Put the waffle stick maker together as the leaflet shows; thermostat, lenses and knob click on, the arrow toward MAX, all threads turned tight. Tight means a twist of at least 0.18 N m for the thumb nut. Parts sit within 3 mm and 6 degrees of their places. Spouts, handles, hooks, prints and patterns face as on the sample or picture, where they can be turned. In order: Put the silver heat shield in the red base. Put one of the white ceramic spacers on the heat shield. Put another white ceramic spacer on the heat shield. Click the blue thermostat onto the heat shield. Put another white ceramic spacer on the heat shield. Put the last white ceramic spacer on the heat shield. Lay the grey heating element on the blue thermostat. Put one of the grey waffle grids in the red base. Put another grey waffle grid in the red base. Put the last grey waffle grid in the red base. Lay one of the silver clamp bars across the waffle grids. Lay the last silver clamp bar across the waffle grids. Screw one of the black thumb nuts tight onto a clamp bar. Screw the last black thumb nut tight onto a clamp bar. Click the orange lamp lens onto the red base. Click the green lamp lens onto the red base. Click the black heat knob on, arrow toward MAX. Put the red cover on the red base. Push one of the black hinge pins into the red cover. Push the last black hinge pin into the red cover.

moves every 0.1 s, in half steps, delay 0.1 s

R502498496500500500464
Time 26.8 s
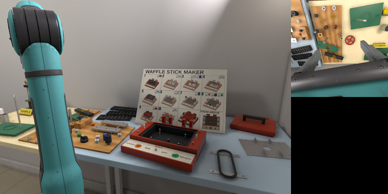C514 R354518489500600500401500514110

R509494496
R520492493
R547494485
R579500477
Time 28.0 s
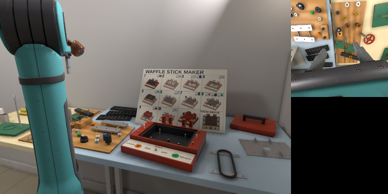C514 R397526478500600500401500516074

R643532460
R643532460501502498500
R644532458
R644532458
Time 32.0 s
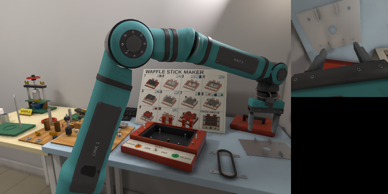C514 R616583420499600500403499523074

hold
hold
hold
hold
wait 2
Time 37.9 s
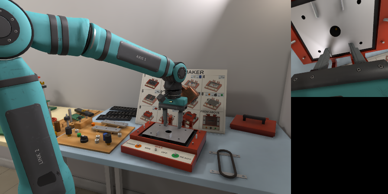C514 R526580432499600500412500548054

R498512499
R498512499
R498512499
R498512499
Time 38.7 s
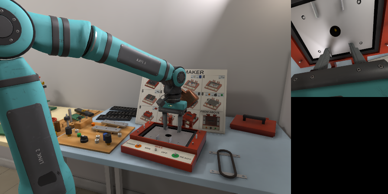C514 R526584432500600500412500548054

R498514499
R498512499
R498512499
R498512499
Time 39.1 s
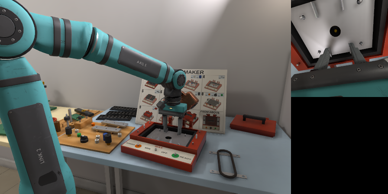C514 R526587432500600500412500548054

R498512499
R498512499
R498512499
hold
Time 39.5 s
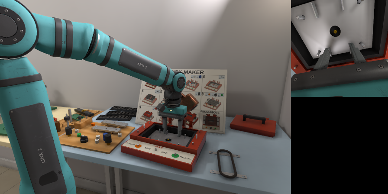C514 R526589432500600500412500548054

hold
hold
R499498497500500500510
R499498497500500500508
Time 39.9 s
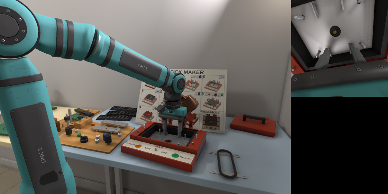C514 R526590432500600500412500548055

hold
hold
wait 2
R498486499
R496472498
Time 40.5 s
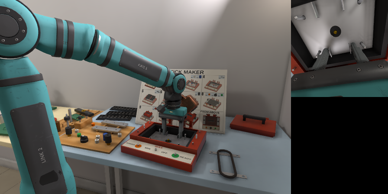C514 R526590432500600500412500548062

R491444500500496500500
R479422500500494500500
R452412503500490500500
R421416507500488500500
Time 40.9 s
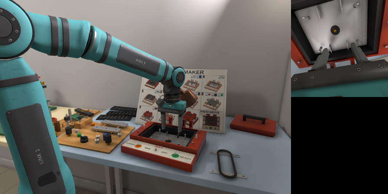C514 R524580432500600500411500545062

R392432509501486498500
R375450511500484500476
R363470512500484500500
R361486512502484501500
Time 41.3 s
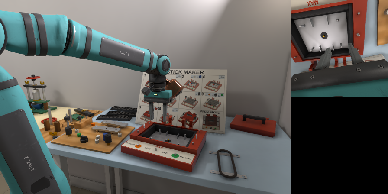C514 R506571434501600500407501538038

R359498511502484501500
R359510511501484503500
R362526511501484503500
R371542511501486503500
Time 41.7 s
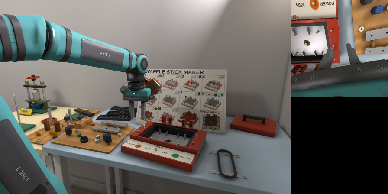C514 R484572437501600500404501529038

R393562507502486501500
R419574506502488501500
R451572503499490502500
R474556502
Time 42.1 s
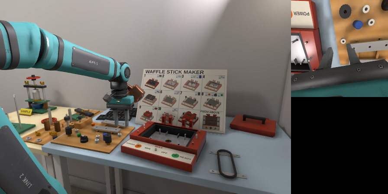C514 R469582438501600500403501522038

R491534500
hold
R501504498502500501500
hold
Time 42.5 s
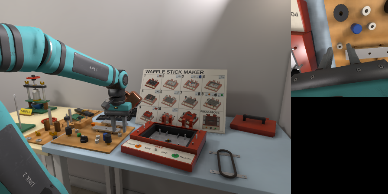C514 R468587438500600500402500521038

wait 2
R498498499
R498500499
R498508499
R500518500
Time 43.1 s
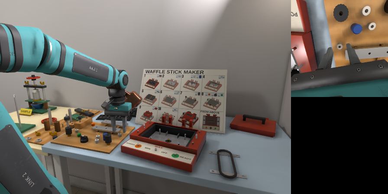C514 R468587438500600500402500521038

R500526500
R500528500
R500520500
hold
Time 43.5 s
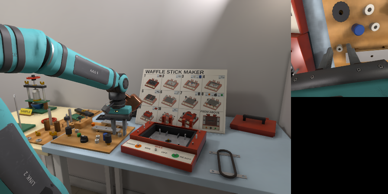C514 R468591438500600500402500521038

hold
hold
R499498497500500500462
hold
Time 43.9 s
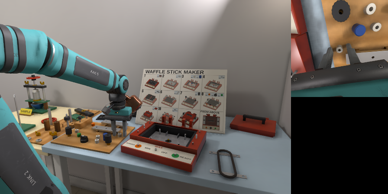C514 R468592438500600500402500521031

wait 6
R501500498
hold
hold
R501490498
R501476498500504500500
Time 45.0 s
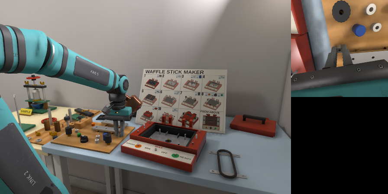C514 R468592438500600500402500521015

R510450494500514500500
R520428488500526500500
R546420475500536500500
R570424461500542500500
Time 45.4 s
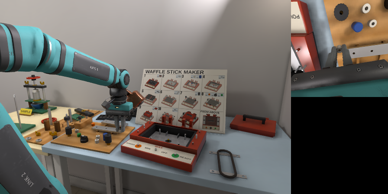C514 R471583437500600500405500532015

R592444448498546499500
R605464441499546497500
R612486438499548497500
R614502437499546497500
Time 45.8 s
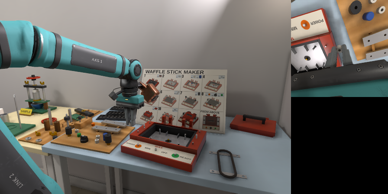C514 R486575429499600500416499555015

R605518441498544499500
R590530449498538499500
R563536464498528499500
R535536478499518497500
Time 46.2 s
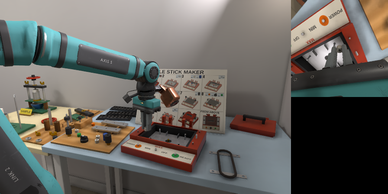C514 R501579421499600500431499572015

R515524490499510497500
hold
R501504498
hold
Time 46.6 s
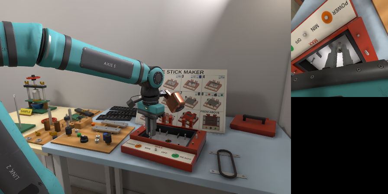C514 R503582420500600500434500575015

hold
hold
R499502497
R499506497
R498510499
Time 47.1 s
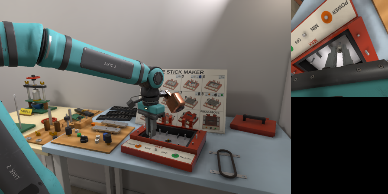C514 R503583420500600500434500575015

R500512500
R500514500
R501514498
R499514497
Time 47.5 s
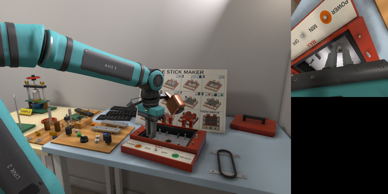C514 R503585420500600500434500575015

R499514497
R498514499
R498514499
R498514499
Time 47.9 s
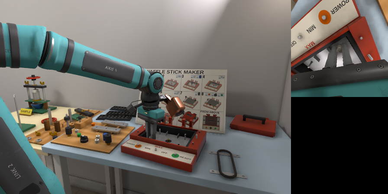C514 R503588420500600500434500575015

R499514497
R501512498
R501508498
hold
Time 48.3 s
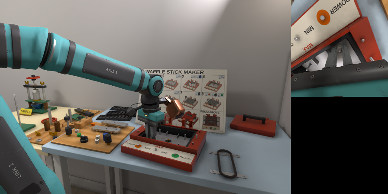C514 R503590420500600500434500575015

hold
hold
R499500497500500500510
hold
hold
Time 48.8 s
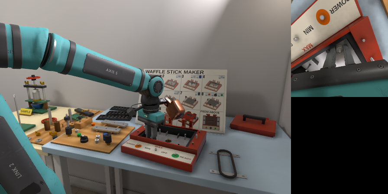C514 R503590420500600500434500575025

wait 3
R500486500
R498472499
R491446500500498500500
R479424500500496500500
